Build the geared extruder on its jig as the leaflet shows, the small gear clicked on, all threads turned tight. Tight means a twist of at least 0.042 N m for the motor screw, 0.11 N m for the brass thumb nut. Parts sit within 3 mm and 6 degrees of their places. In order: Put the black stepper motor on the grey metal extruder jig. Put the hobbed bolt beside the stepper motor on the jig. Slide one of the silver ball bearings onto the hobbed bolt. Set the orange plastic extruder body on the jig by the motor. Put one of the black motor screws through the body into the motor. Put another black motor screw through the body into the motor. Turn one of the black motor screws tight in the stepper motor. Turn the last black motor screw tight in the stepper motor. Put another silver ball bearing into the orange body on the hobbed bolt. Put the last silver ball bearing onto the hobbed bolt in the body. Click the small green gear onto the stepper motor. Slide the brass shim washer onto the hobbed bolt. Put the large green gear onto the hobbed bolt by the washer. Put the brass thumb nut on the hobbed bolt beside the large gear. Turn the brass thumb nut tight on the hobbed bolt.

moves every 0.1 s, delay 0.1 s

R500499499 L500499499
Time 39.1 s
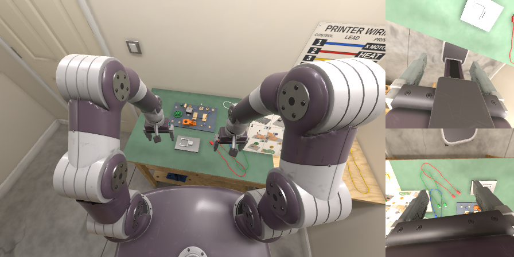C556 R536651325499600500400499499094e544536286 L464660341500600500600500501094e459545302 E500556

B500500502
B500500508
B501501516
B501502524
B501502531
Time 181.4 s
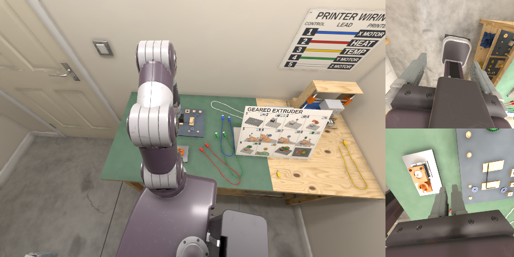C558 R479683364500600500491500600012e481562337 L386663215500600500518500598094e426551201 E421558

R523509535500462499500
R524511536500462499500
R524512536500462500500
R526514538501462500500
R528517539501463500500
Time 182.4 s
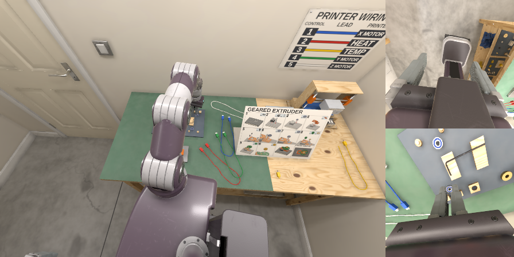C558 R502701403500600499404500528012e495594355 L386663214500600500518500598094e426551200 E421558

R503512503
R501506500501499500500
hold
hold
hold
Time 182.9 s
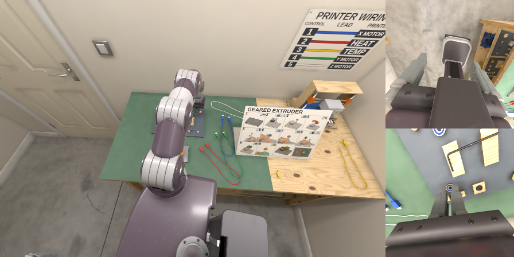C558 R504705405500600500403500525012e495598356 L386664214500600500518500598094e426551201 E421558

R500506499501500500521 Le505504499
R501513500
R501516499
R501516500
R500513499
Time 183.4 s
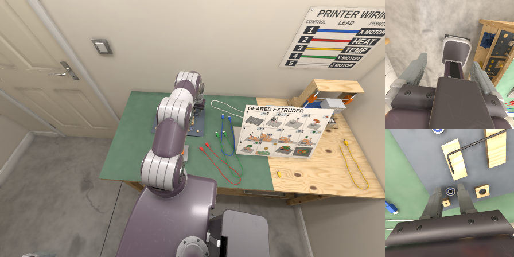C558 R504710405500600500403500525033e496603357 L386661214500600500518500598094e427550200 E421558

R500508499
hold
hold
R500499499
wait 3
R499499499
hold
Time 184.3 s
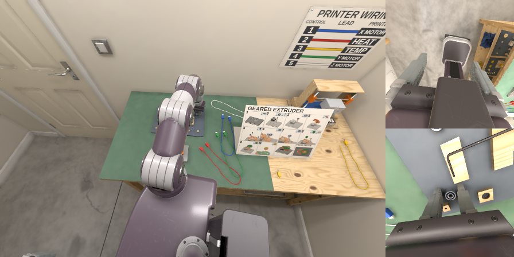C558 R504713405500600500403500525033e496605357 L386662214500600500518500598094e427550200 E421558

hold
hold
R500499499500500499467
hold
R500499499500500500500
hold
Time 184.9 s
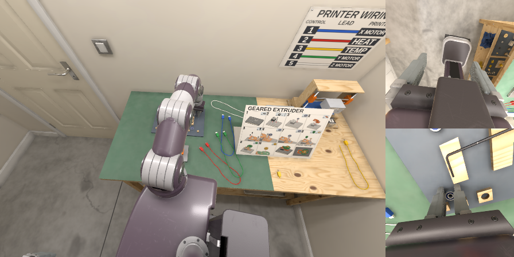C558 R503713405500600500403500525021e495604357 L386662214500600500518500598094e427550200 E421558

hold
hold
R500490499
R500481497
R497472487500495500500
R494466475499489500500
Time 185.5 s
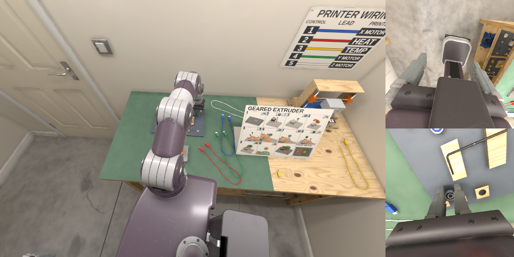C559 R503706403501600501402500522021e495596355 L386662214500600500518500598094e427550200 E421558

R491464463499479500500
R488467454499469501500
R488472454498464501500
R489478457498462500500
R489482460499461500500
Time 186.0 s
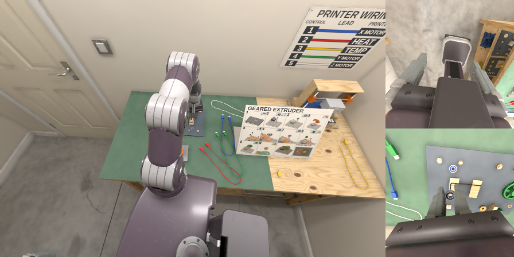C558 R498689382500600501406501465021e492572344 L386662215500600500518500598094e427550201 E421558

R489485461499462500500
R489486460499462500500
R488488458499462500500
R486492455499462500500
R485497453499463500500
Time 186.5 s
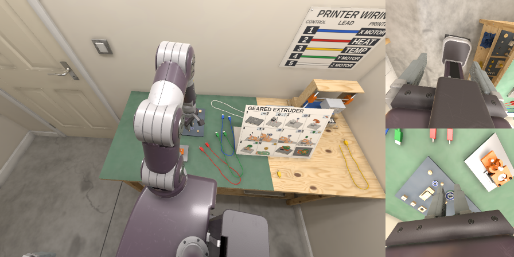C558 R492682359500600501453501412021e489560333 L386662215500600500518500598094e427550201 E421558

R485502454499469500500
R485508456499475500500
R488513465499483501500e494507495 Le499500500
R491515476500491501500
R495513487500496500500
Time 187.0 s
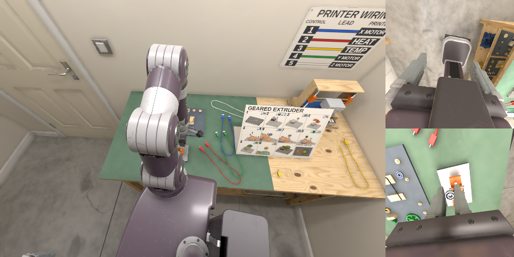C558 R486687339500600501493501400021e485560328 L386661215500600500518500598094e427550201 E421558

R499510494
R500505497
R500501499
hold
hold
R501506499
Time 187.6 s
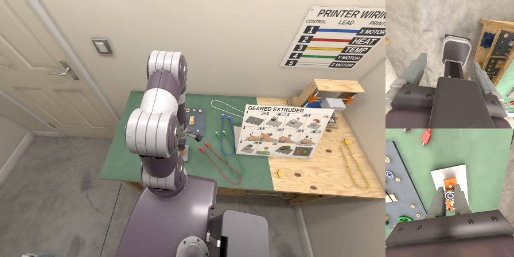C558 R485690337500600500494500400021e485563329 L386661215500600500518500598094e427550201 E421558

R501513499
R500517500
R500516500
R500511499
R500506499
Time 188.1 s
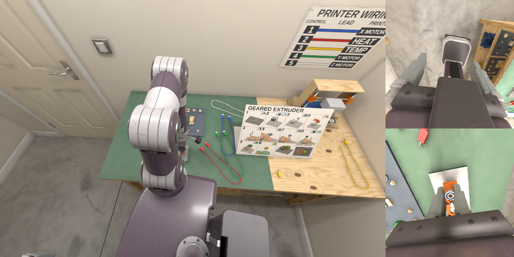C558 R485698337500600500494500400021e486571333 L386661215500600500518500598094e427550201 E421558

R500504499
R500502499
R500501499
hold
hold
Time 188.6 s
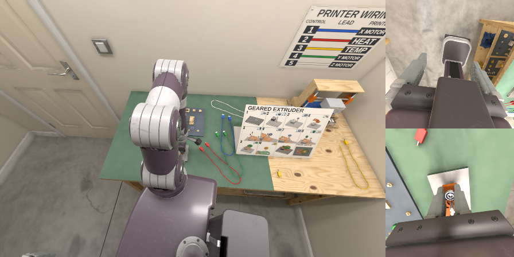C558 R485700337500600500494500400021e486572334 L386661215500600500518500598094e427550201 E421558

hold
R500503499e501504498 Le505505499
R500507499
R501507499
R500505500
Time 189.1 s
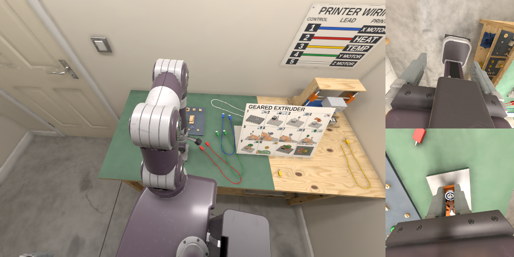C558 R485700337500600500494500400021e486573334 L386659215500600500518500598094e428549200 E421558

R500503499
hold
hold
R500500499500500500525
hold
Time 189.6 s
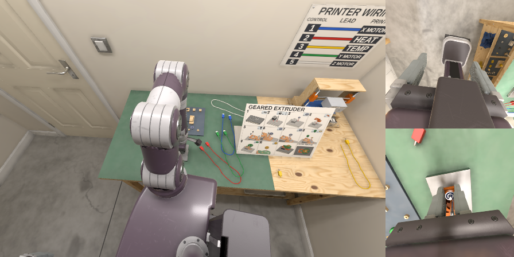C558 R485701337500600500494500400035e486574335 L386659215500600500518500598094e428549200 E421558

hold
hold
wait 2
R500491499
R500482499
R501474498e500476492 Le500501500
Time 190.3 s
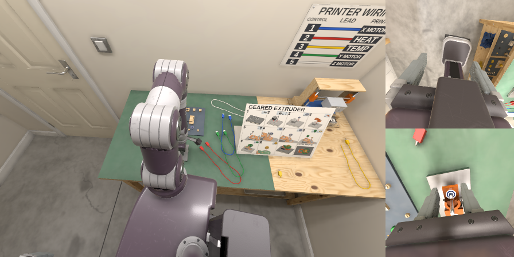C558 R485698337500600500494500400046e485570333 L386659215500600500518500598094e428549200 E421558

R501469500500499500500
R504469509500496500500
R506472520500491500500
R509481534500481500500
R511493544499471500500
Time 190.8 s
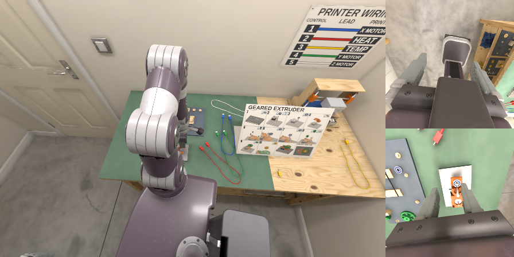C558 R487684347500600501510501401046e486558329 L386660215501600500518500598094e428550201 E421558

R512503545499466500500
R512510541500465500500
R511516536501466500500
R511520534501466500500
R510523531501470500500
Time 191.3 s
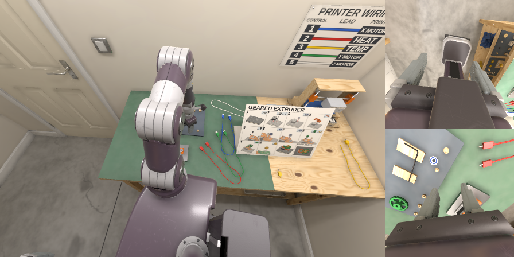C558 R493691369499600499569500428046e490569340 L386660215500600500518500598094e428550200 E421558

R510525527502476500500
R508524521502483499500
R505521513501491499500
R503515507501496500500
R501510502
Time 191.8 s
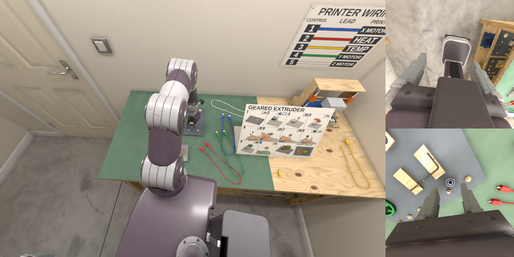C558 R496703379499600499587500450046e492583348 L386660214500600500518500598094e428550200 E421558

R500504500
hold
hold
R502507499501500500483
R503513500
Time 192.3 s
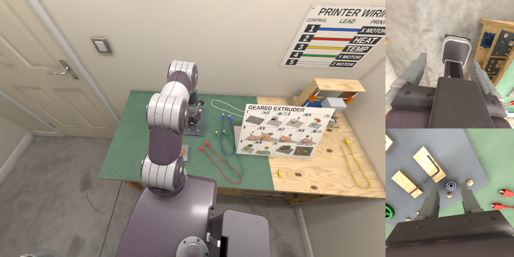C558 R496706380499600500587501450037e493585349 L386660215500600500518500598094e428550200 E421558

R503513500500500499500
R501509500
R500504499
hold
hold
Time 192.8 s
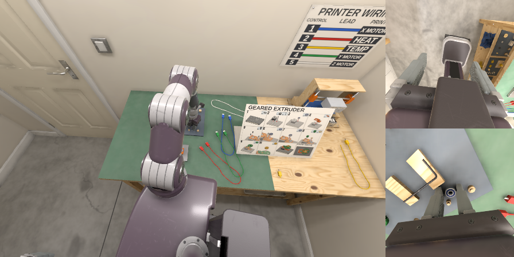C558 R497710380500600500587500450029e493589350 L386660214500600500518500598094e428550200 E421558

hold
R500499499500500500471
hold
hold
hold
hold
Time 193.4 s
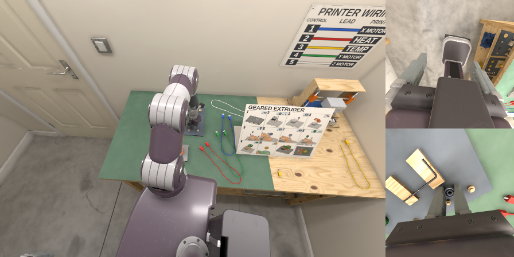C558 R497710380500600500587500450021e493589350 L386660214500600500518500598094e428550200 E421558

hold
R500491499
R500482498
R497472492500504500500
R492464485500510500500
R487461476500520500500
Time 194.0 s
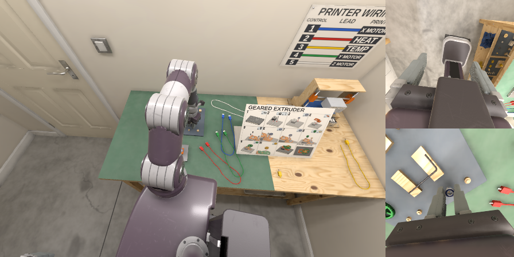C558 R495699376501600501583500444021e491578345 L386660214500600500518500598094e428550200 E421558

R484461467499529501500
R482465464499534501500
R482471463499536501500
R482476461499536501500
R482482459499534500500
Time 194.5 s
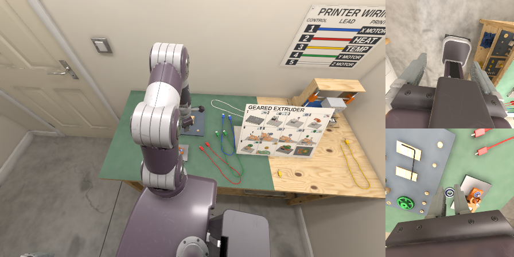C558 R487681358500600501534501406021e485558331 L386660215500600500518500598094e428550200 E421558

R483490458499530500500
R484499460499524501500
R487507468499516501500
R492512477499509501500
R496512486
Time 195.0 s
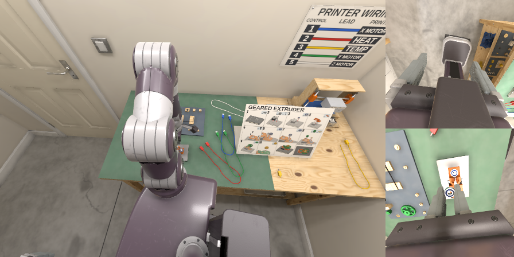C558 R480682339501600500496500400021e480556324 L386660215500600500518500598094e428550201 E421558

R498509494500501500500e499507509 Le500501500
R499505498e499505505
Re500501501
hold
hold
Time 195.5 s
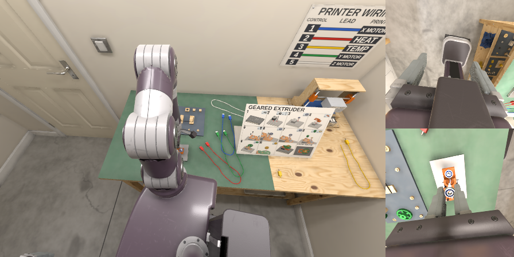C558 R479684338501600500495500400021e480558326 L386660215500600500518500598094e429550200 E421558

R501506499
R501512499
R500512499
R500509499
R500506499
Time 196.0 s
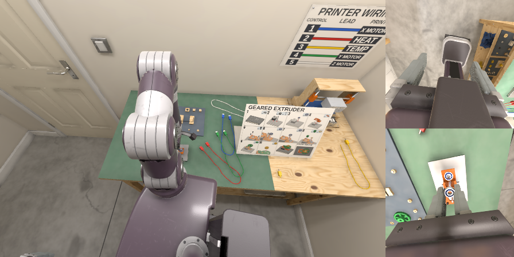C558 R479690337501600500495500400021e480563327 L386660215500600500518500598094e429550200 E421558

R500505499
R500507499
R500510499
R501510499
R501509499
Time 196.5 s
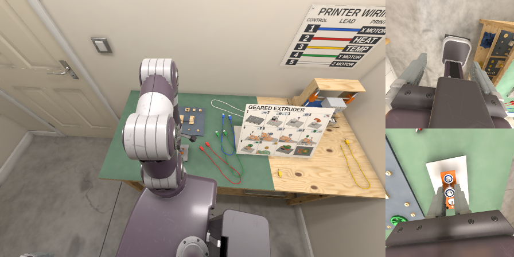C558 R479695337501600500495500400021e480568327 L386660215500600500518500598094e429550200 E421558

R500507499
R500504500
hold
R500500499
hold
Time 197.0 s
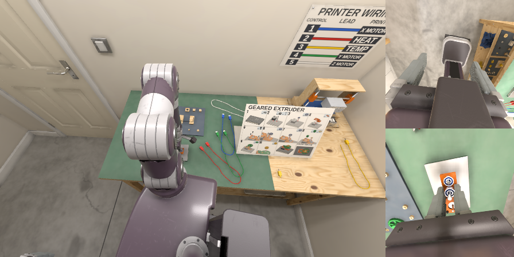C558 R479697338500600500495500400021e480570327 L386660215500600500518500598094e429550200 E421558

hold
R501500499
R501500498
hold
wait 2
R500499500500500500525
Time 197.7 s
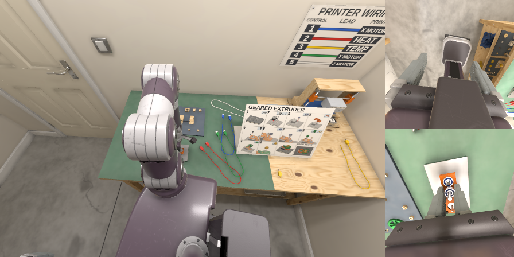C558 R479697337500600500495500400021e480570327 L386660215500600500518500598094e429550200 E421558

hold
hold
hold
hold
hold
R501491499
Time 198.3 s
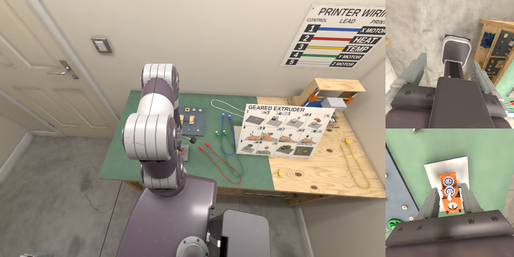C558 R479697337501600500495500400046e480570327 L386660215500600500518500598094e429550200 E421558

R500481499
R498473504
R496469512
R491474529
R485483546500499500500
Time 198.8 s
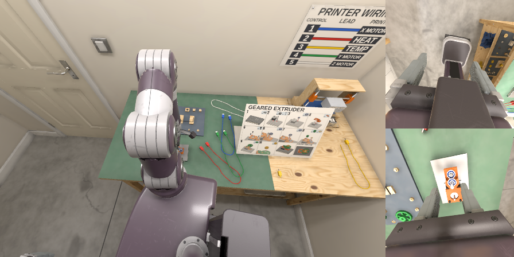C558 R478685342501600500495500400046e478558329 L386660215500600500518500598094e429550201 E421558

R482492556500498500500
R481498559500498500500
R481503559500497501500
R481507559501497501500
R481510559501497500500
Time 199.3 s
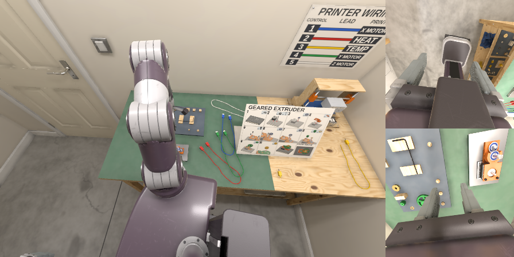C558 R467683373500600499499499400046e472566341 L386660215500600500518500598094e429550200 E421558

R481511558502497500500
R481512557502497501500
R482514557
R485516551502498500500
R487517544
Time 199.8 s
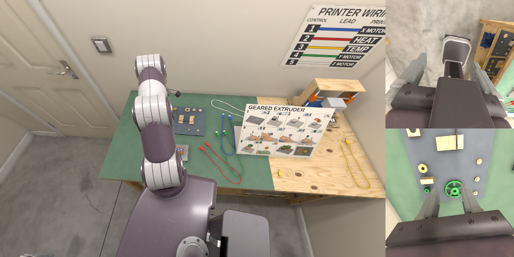C558 R455691404500600499504499400046e466589355 L386660214500600500518500598094e429550200 E421558

R490519534
R493519523
R497515512
R499510504
R501505501
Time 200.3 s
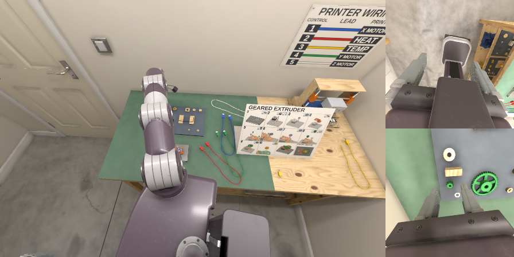C558 R450700417500600500505500400046e464608359 L386660214500600500518500598094e429550200 E421558

hold
hold
hold
hold
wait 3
R501504497499499500485
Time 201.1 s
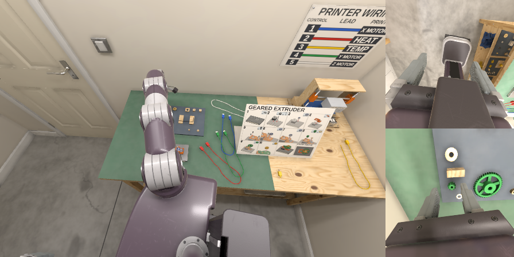C558 R450701418500600501505501400046e464608359 L386660214501600500518500598094e429550200 E421558

R500509495
R499511496
R500511498
R501509499
R501506498
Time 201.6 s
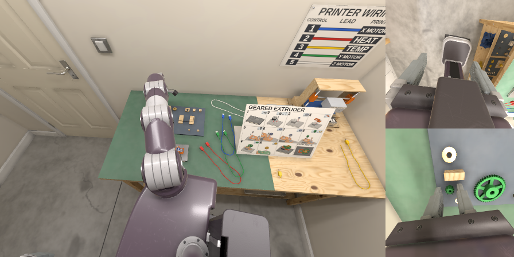C558 R450708417500600499506499400031e464614359 L386660214501600500518500598094e429550200 E421558

hold
hold
hold
R501499499500500501469
hold
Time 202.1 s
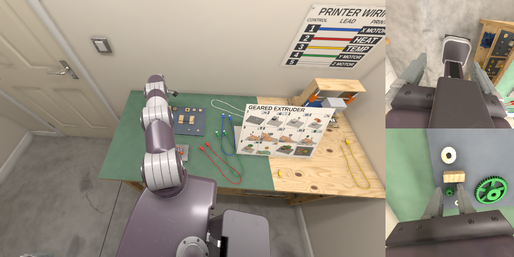C558 R450708417500600500506500400025e464615359 L386660214501600500518500598094e429550200 E421558

R501499499500500500500
hold
hold
hold
R500490499
R501481497
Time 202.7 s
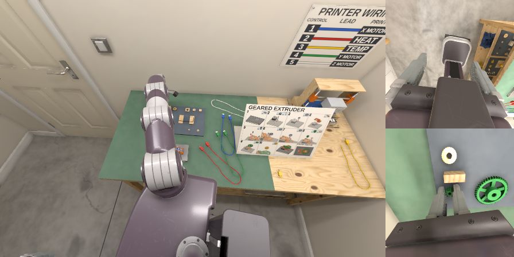C558 R450708417500600499506499400018e464613359 L386660214501600500518500598094e429550200 E421558

R502473489
R504467479500501500500
R507467463500502500500
R509472450499503500500
R510476444498505500500
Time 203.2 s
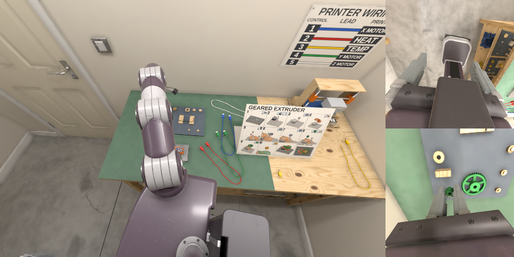C558 R452693405500600501504501400018e465585353 L386660214501600500518500598094e429550200 E421558

R510480442498506500500
R511482442498506500500
R511482443498506500500
R511482443498507500500
R512482443498507500500
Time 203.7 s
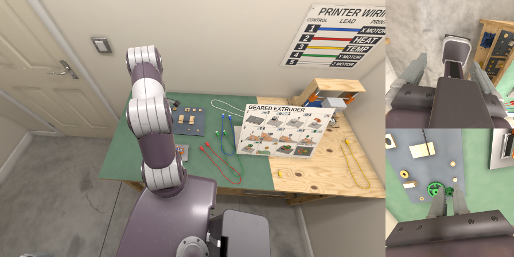C558 R459682375499600501492501400018e468563337 L386660215501600500518500598094e429550200 E421558

R512484443499506500500
R512488444499505500500
R511497449498504500500e505486483 Le500501500
R510506456498503500500
R508513468
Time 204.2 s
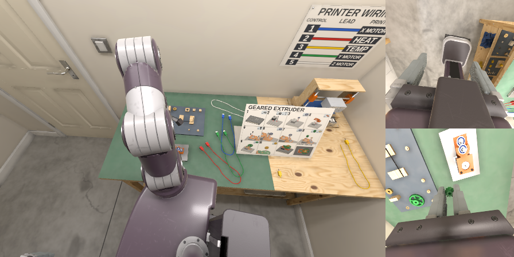C558 R466678347499600500482499402018e471554326 L386660215501600500518500598094e429550201 E421558

R505516480500501500500
R502514489
R501509494 Le498498501
R501504497
R501501499500500501500
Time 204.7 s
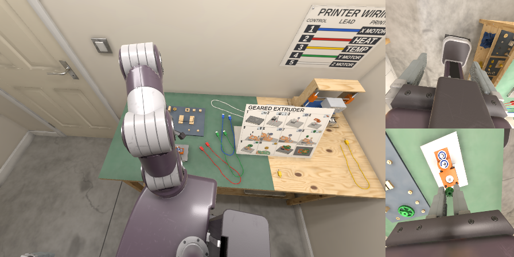C558 R468685338500600499481499402018e471559328 L386661215500600500518500598094e428550200 E421558

hold
hold
hold
hold
hold
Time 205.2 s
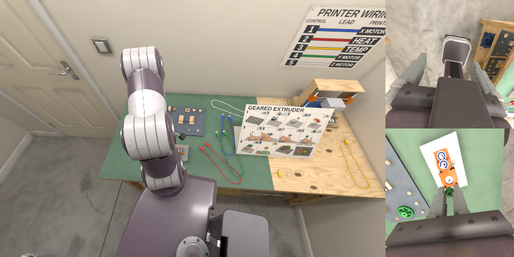C558 R468686338499600499481499402018e472559326 L386661215500600500518500598094e428550200 E421558

R500499500
R499499500
hold
hold
hold
R503505498 Le504503499
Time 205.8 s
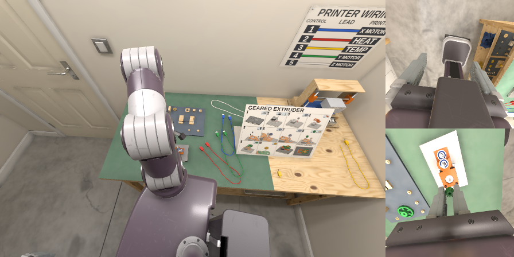C558 R468686339499600499481499402018e472559326 L386661215500600500518500598094e428550200 E421558

R505510498
R504511498
R502509499
R501507499
R500504499
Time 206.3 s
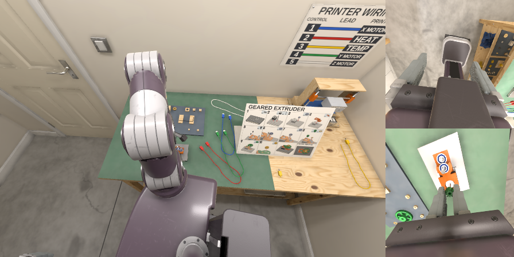C558 R469690338499600499481499402018e472563327 L386659215500600500518500598094e429549200 E421558

R500503499
R500502498
hold
hold
hold
